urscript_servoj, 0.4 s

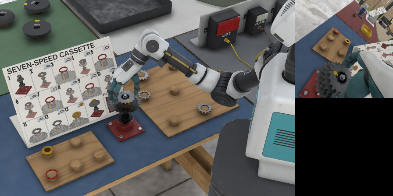R joints 24 27 98 55 -91 -36, 511 -287 155, 1 3 -100, 67 75 3, 72, tips 15 4 124, 23 91 125, 6 91 125, -10 41 59, -22 41 53. Torso joints 430. Base. Camera 120 1005 1296, 18 -74 -65, -97 -26 3
servoj([0.4194, 0.4651, 1.7179, 0.9560, -1.5939, -0.6271])
rq_move(63)
set_thumb([0.015, 0.004, 0.124])
set_index([0.023, 0.091, 0.125])
set_middle([0.006, 0.091, 0.125])
set_ring([-0.010, 0.041, 0.059])
set_little([-0.022, 0.041, 0.053])
set_torso([0.430])
set_base([0.000, 0.000, 0.0000])

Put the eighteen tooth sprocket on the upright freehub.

servoj([0.4084, 0.4586, 1.7126, 0.9416, -1.5774, -0.6440])
rq_move(102)
set_thumb([0.015, 0.009, 0.124])
set_index([0.023, 0.088, 0.126])
set_middle([0.006, 0.088, 0.125])
set_ring([-0.010, 0.042, 0.059])
set_little([-0.021, 0.041, 0.053])
set_base([0.000, 0.000, 0.0004])
